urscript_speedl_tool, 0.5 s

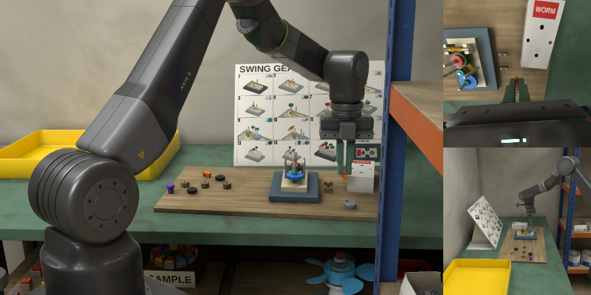R 258 388 1058, -1 100 -5, 99 1 -12, 7. Base. Camera 467, -1 30 96, 100 4 0

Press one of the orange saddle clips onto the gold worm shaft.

speedl(in_tool([0.128, -0.141, -0.062, 0.00, -0.13, 0.09]), a=5)
rq_move(254)
set_base([0.000, 0.000, 0.000])
